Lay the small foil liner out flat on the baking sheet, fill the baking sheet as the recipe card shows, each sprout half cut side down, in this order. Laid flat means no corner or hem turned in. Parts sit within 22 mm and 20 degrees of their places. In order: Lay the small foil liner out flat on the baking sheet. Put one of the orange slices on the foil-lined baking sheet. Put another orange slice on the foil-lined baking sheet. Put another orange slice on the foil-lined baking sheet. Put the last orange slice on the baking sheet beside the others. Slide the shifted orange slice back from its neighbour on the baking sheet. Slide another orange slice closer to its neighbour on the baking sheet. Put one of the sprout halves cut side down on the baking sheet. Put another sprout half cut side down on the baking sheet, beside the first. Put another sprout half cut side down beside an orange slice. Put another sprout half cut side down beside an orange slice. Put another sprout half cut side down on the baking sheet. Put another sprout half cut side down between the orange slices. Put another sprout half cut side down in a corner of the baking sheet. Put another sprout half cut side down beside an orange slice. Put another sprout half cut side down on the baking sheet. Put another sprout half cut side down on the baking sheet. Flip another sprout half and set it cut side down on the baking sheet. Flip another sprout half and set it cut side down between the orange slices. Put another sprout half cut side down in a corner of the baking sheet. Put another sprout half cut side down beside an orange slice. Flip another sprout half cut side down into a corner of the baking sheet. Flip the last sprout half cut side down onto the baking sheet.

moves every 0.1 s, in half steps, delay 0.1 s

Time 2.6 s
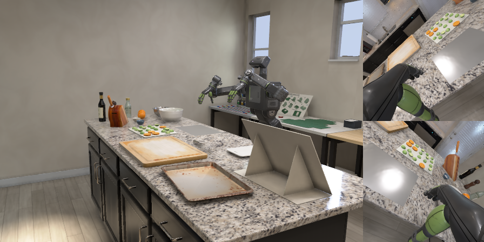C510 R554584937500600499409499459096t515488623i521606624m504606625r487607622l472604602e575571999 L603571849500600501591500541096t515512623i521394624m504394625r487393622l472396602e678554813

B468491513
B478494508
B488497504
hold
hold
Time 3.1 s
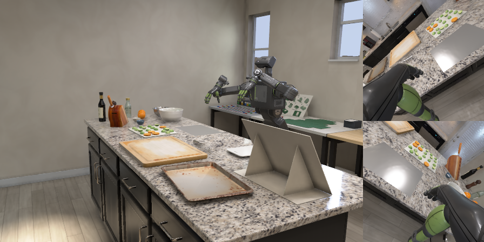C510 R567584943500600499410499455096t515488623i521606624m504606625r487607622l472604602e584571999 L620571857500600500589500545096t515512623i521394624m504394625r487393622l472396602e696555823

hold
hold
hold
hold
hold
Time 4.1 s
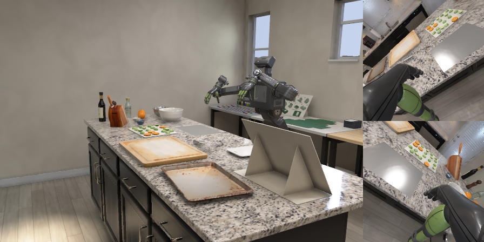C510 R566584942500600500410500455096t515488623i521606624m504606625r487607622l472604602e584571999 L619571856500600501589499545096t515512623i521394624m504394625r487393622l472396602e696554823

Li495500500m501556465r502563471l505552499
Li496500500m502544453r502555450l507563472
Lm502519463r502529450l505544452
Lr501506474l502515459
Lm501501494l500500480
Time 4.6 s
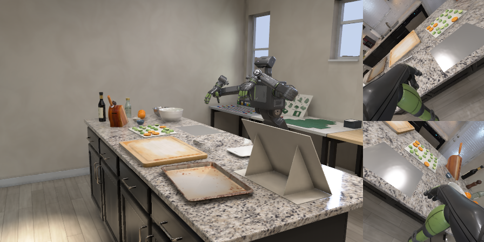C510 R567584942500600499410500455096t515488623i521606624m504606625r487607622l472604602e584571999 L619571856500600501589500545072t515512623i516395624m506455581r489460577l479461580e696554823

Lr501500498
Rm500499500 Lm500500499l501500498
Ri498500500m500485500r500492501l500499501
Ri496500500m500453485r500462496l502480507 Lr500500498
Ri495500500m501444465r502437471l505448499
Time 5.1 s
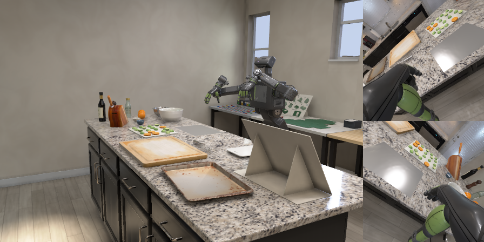C510 R566584942500600499410500455096t515488623i520606624m504598625r487602622l472603603e584571999 L619571856500600501589500545072t515512623i515395624m506456574r490460568l479461560e696554823

Ri496500500m502456453r502445450l507437472
Rm502481463r502471450l505456452
Rr501494474l502485459
Rm501499494l500500480
Rr501500498
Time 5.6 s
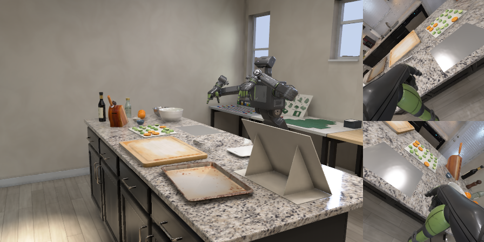C510 R567584942500600499410500455072t515488623i515605624m506544576r490540570l478539563e584571999 L619571856500600501589500545072t515512623i515395624m506456574r490460567l479461560e696554823

R498502494493510496500t500511501i500483501r500501496l501500498 L496506501493512496500t500489501i500517501
R490508478480526489500 L487520498480534489500t500488501
R482514466470540482500t500513501i500485501r500500498 L475532493470552483500t500487501i500515501
R478518458464548477500t500512500i500494500 L468536490466562483500t500488500i500506500
R475520455462554476500t500505501i500494501m500500499 L464540490463570479500t500495501i500507501r500500499
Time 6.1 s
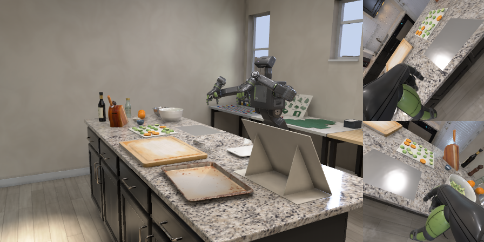C510 R564587936508598482403504476051t515500624i515588625m506544575r490540566l479539560e584574999 L615576854507598484598496519050t515499624i515412625m506456574r490460567l479461560e693556823

R472520452459560474500t501518500i501480498m500500497r500500498l500500498 L461540486459576480500t501482500i501520499m500500498r500500497l500500498
R468518453458564470500t500504500i500496500m500500499r500500499l500500499 L454542484455580482500t500496500i500504500m500501500r500500499l500500499
R464520452457566466500t501519498i501485498m500499498r500500498l500500498 L447542482453586480500t501481498i501515498m500500498r500499498l500500498e469502507
R460522455457568466500t499496500i499510501m500500501r500500501l500500501e509546452 L443540483453588480500t499504499i499490500m500500501r500500501l500500501
R456524456457572465500m500500501 L437540485451592483500
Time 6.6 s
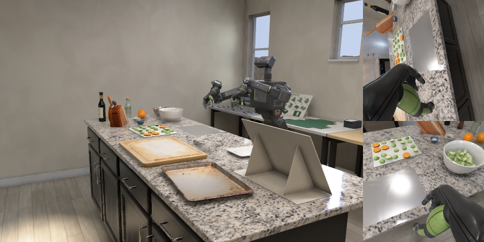C510 R553592919510577437412537530025t516519624i516573625m506544573r490540565l479539558e585586999 L600589847494580440579467448024t516481624i516428625m506456573r490460565l479461558e684558826

R456524461459574464500t499491500 L432540486451594483500
R454526463459576464500 L428538487450594485500
R455528467460576463500 L427538492451594487500
R457530473462574463500e519532443 L426536496452594486500i500499500
R460528476465570464500e516522448 L426534502455590488500
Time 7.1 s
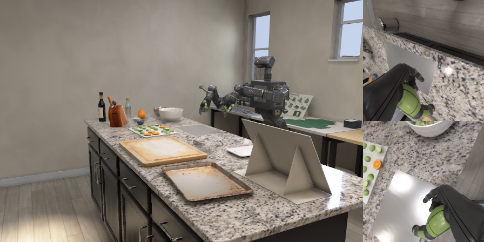C510 R541599909483552416458574553039t515510624i515584626m506544574r490540566l479539559e588593996 L581598844451556433520433429039t515490624i515416625m506456574r490460566l479461559e675560829

R462532477469568463500e507506460 L427534506458588491500
R465530481472566466500e506500461 L432532509460584493500
R469530486474562468500 L439530511463578494500
R476528488477556471500 L446526513465572495500
R480526489480550474500e500490479 L452526516470564496500
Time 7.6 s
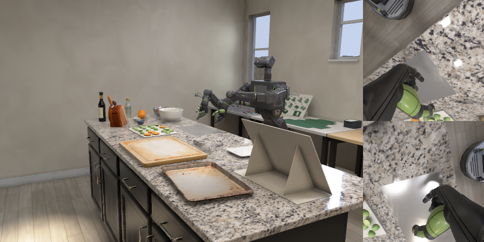C510 R529607904448541425516591538039t515510624i515584626m506544574r490540566l479539559e591596984 L560607846415543469468412465039t515491624i515416625m506456574r490460566l479461559e664562835

R486518494486536481500e491480490 L466516514477546498500
R494506500493518490500 L486506508489522499500
L499498504498506501500
hold
hold
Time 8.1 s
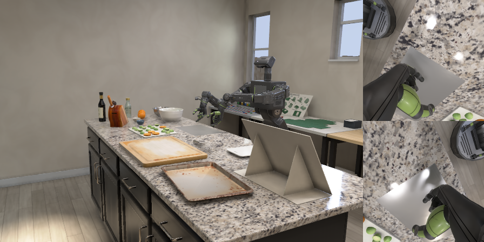C510 R526611902438542434534591525039t515510624i515584626m506544574r490540566l479539559e591595981 L554611849410541488460409487039t515491624i515416625m506456574r490460566l479461559e659564839

hold
hold
R501494504 L502496501
hold
hold
L503496503
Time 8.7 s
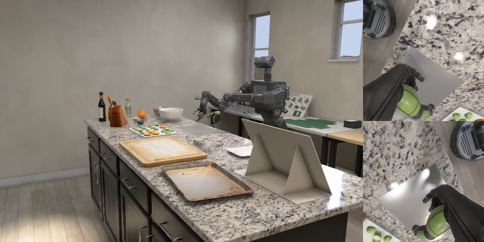C510 R526610903438541434534591525039t515510624i515584626m506544574r490540566l479539559e591594981 L554610849410541488460409486039t515491624i515416625m506456574r490460566l479461559e659564839

hold
R501500502 L502500501
R499514504 L499514504
R498530507 L496532507
R496546509 L494548508
R494550510500502500500 L494552508
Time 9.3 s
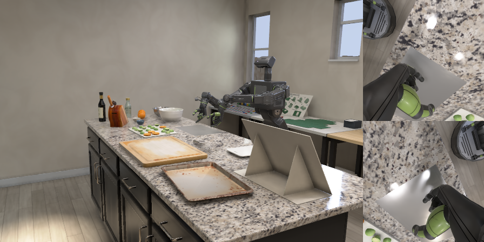C510 R526614903438541434534591525039t515510624i515584626m506544574r490540566l479539559e591596982 L553614850410541488460409486039t515491624i515416625m506456574r490460566l479461559e659566840

R496542509 L496542507
R498526507 L497526505e490506509
R502512506 L501510504e493500506
Ri500507499
R501504502i500510499
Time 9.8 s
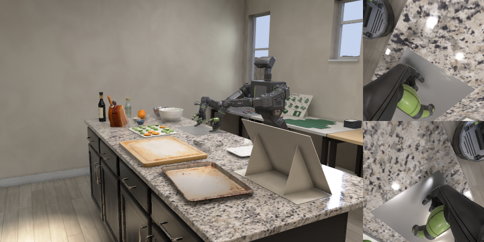C510 R525622905437541434534591524036t515510624i515577626m506544574r490540566l479539559e593599984 L552623851410541488460409487038t515491624i515418625m506456574r490460566l479461559e657569842

Ri500510499 Li500497500
Ri500512500 L500500500
Ri500513500e493494506 Li500496500
R502506501i500513500e485480519 Li499495500
Ri499514499e478468525
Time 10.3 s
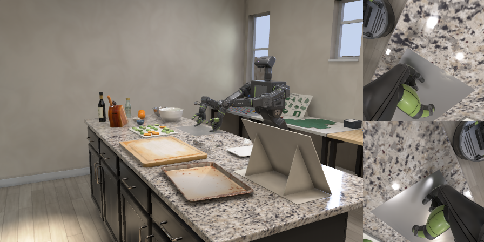C510 R524622904437541434534591524037t515510624i516579625m506544574r490540566l479539559e591597985 L552623851410541488460409486038t515491624i515418625m506456574r490460566l479461559e657570842

Ri499515499e478464525 Li499494500
Ri499515499e479464523 Li500494500
Ri499516499e481462520
Ri499517499e482460518
R503510503e483460513 Li500494499
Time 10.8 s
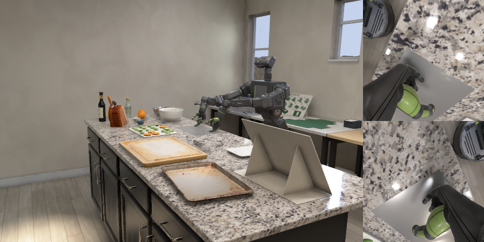C510 R524622904437541434533591524038t515510624i515580625m506544574r490540566l479539559e586588990 L552623851410541488460409486039t515491624i515417626m506456574r490460566l479461559e657570842

Ri499518499e484458511 Li500493499
Re488458508
Ri499519498e488458503
R505512503i500519498e490458501 Li500493500
Ri500520497e494472500
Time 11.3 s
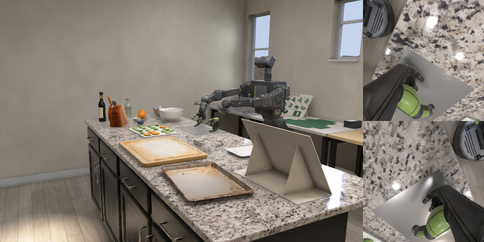C510 R524621904437540434533591524038t515509624i515581626m506544574r490540566l479539559e582576994 L552623851410541488461409486039t515491624i515417625m506456574r490460566l479461559e657570842

R503512503
Ri499521497 Li499493500
Ri499522497 Li499492500
hold
Ri499523497
R510514506 L505504505
R522516512i499523497 L519510509
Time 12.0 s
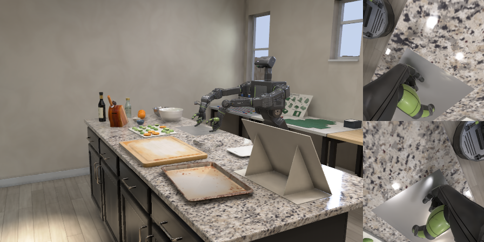C510 R524621904437540434533591524038t515509624i515582625m506544574r490540566l479539559e581572994 L552623851410541488461409486039t515491624i515416626m506456574r490460566l479461559e657570842

R539518520i499524497 L536514517i500492499
R554518528 L550512523498502499500
R561516532 L555508526i499487499
R561516532503500497500i498526496 L557506525i499486499
R554518530 L553508525i499485499
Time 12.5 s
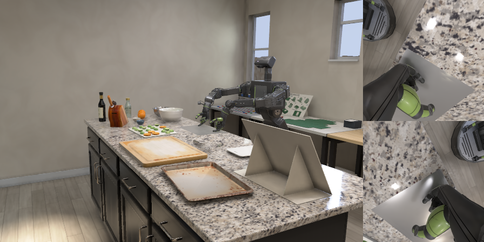C510 R533621909437540434533592523039t515509624i515582626m506544574r490540566l479539559e581572999 L561624855409541488461409488037t515491624i515420625m506456574r490460566l479461559e663570837

R544518525 L541508520
R535512519t500509500i499503500 L529504513t500491500i499500500
R525496514t500512500i500493500 L522488510t501487500i500504500
R527482515t500512500i500491499 L526472511i500505500
R549472526t501504500i501494499 L548468524t500497500
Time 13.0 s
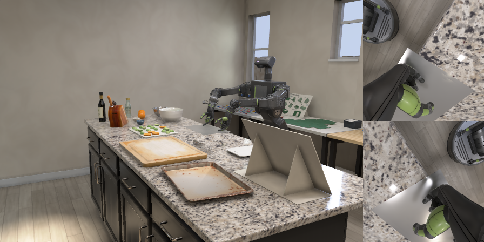C510 R543621914437541434534591525032t515516624i514581626m506544574r490540566l479539559e582572999 L570623860410542488460409487031t515484624i515420625m506456574r490460566l479461559e668570833

R575478537499500502500t500498500i500497499e506486544 L574480535499500504500t500498500i500505500
R589492543496500509500t501505499i501492499 L589494543494500510500i500505500
R589504543494500514500t501521495i502478495m500500497r500500497l500500498 L589508541492500515500t501495499i501507499m500500499
R582520541492500517500t500501500i500499500m500500501r499500500l501500500 L582522539490500517500t500501500i500501500m500500501
R570534534491500519500t499497501i499504501m500500501r500500501l500500501 L570536534490500517500t500494499i501507499m500500499
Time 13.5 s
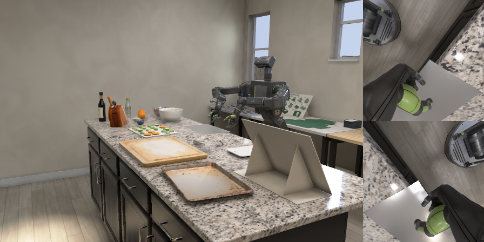C510 R561618923435536433529593522015t516526623i516567624m507544573r490540566l478539559e584571999 L588620869407535487466407491021t515478624i515428625m506456574r490460566l479461559e679569828

R543552519490500517500 L541552520492500517500t499502501i499499501m500500501
R517562510493500512500t500496501 L517562508494500514500t500495500i500505499m500500499
R505550503496500507500 L504552501496500509500t500503501i499497501m500500501
R502532501497500505500 L502534501497500505500i500498500
R502514501e501504498 L501514502
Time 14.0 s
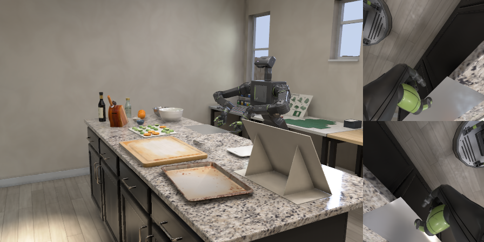C510 R571631928431523431516597516019t515523624i515571625m507544574r490540567l478539560e588582999 L598632874403522486478402497016t515475624i515432625m506457574r490460566l479461559e685580828

Lt500501500
hold
hold
R488498493 L488496493
R473496485 L473496487
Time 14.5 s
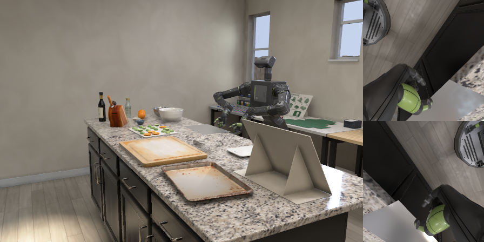C510 R571633928431522431515598515020t515523624i515571625m507544574r490540567l478539560e589582999 L598634874403521485479402497020t515477624i515429625m506456575r490460566l479461559e685582829

R460496478498500501500 L462498482
R458496477 L459498479502500499500
R465496481 L466496483
R476496488 L478496488
R488496495 L490498494
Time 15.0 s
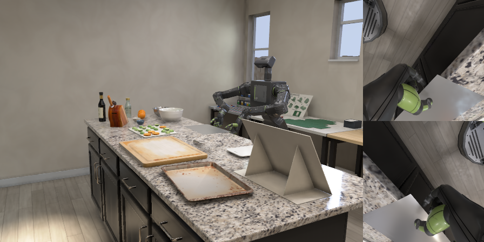C510 R561632923431521431515598515020t515523624i515571625m507544574r490540567l478539560e587582999 L588634869403521485479402497020t515477624i515429625m506456575r490460566l479461559e681580830

hold
hold
Rt500506500i500496500 Lt500495500i500505500
hold
Rt500506500 Lt500495500
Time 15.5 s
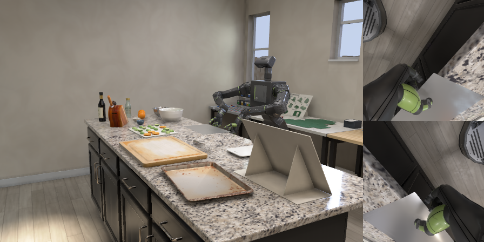C510 R560632922431521431515598515017t515525625i515569625m507544574r490540567l478539560e587581999 L587634868403521486479402497017t515475624i515431625m506456575r490460566l479461559e681580830

Rt500505500i500496500 Lt500496500i500505500
Rt500504500i500496500 Lt500496500i500505500
Rt500504500i500496500 Lt500496500i500505500
Rt499504500i500496500 Lt499496500i500505500
Rt499504500i500496500 Lt499496500i500505500
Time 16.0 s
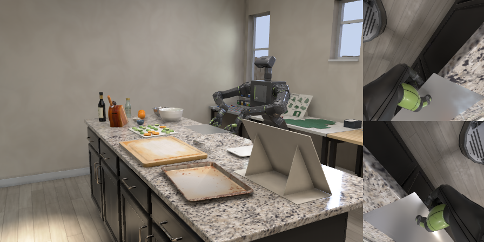C510 R560632922431521431515598515007t515532624i515564625m507544574r490540567l478539560e587582999 L587634868403521485479402497007t515469624i516438626m506456575r490460566l479461559e681580830

Rt500504500i501496500 Lt500496500i501505500
Rt500505500i500496500 Lt500495500i500506500
Rt500505500i500496500 Lt500495500i500506500
Rt500505500i500496500 Lt500495500i500506500
Rt500505500i500495500 Lt500495500i501506499
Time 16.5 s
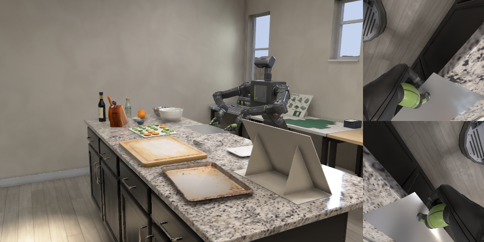C510 R560632922431521431515598515000t515539625i516557625m507544574r490540567l478539560e587582999 L587634868403521485479402497000t515462625i516446626m506456575r490460566l479461559e681580830

Rt500504500i500495500 Lt500495500i501506499
Rt500506500i501495500 Lt500494500
Ri501494499 Lt500493499i501506498
Rt500506499i501493498 Lt501494498m500500499
Rt500507498i500495499 Lt500491497i501508498m500500497r500499498l500500498
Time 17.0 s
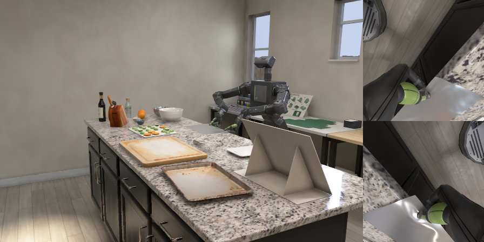C510 R560632922431521431515598515000t515542626i516555627m507544574r490540567l478539560e587582999 L587634868403521485479402497000t515461626i517449626m506456575r490460566l479461559e681580830

Rt500511497i501491497m500500498r500500498l501500498 Lt500490497r500500497
Rm500500497r500500497 Lm500500497l501500497
Rt501511497l501500497 Lm500500497r500500497
Rm500500497r500500497l500500497 Lm500500497l501499498
Rm500500497r500500497 Lm500500497r500499498
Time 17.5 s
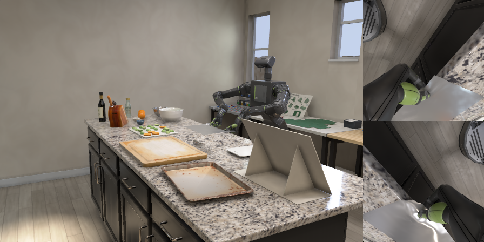C510 R560632922431521431515598515000t515543626i516556627m507544571r490540563l479539557e587582999 L587634868403521485479402497000t515461626i516448626m506456570r491460562l479461556e681580830

Rm500500497l500501498 Lr499499498l500499499
Rm500500497r500501498 Ll500499499
Rl500501499 Lm500500499
hold
Rr500501499
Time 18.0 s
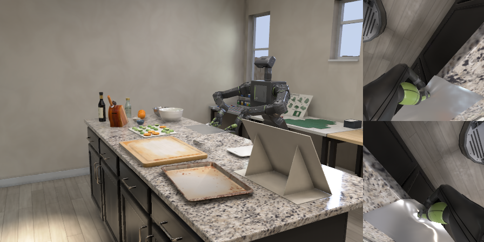C510 R560632922431521431515598515000t515543626i516556627m507544568r490541561l479540555e587582999 L587634868403521485479402497000t515461626i516448626m506456568r490459560l479459554e681580830

R504500499
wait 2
R501498502
hold
R501486502 L501486502
R500466500501500498500e491476498 L501466502501500498500
